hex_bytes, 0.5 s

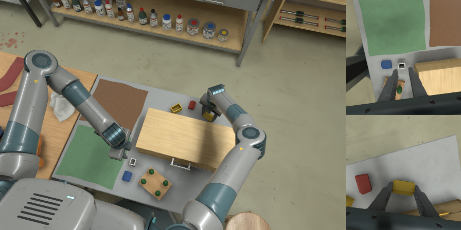R 202 1249 543, 0 100 0, 78 0 -62, 59. L -214 1102 292, 0 100 0, 25 0 97, 31. Base. Camera 1265, 0 92 40, 100 0 0

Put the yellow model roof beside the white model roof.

7FD80F52B800800800934800800800800800800C2D800800800
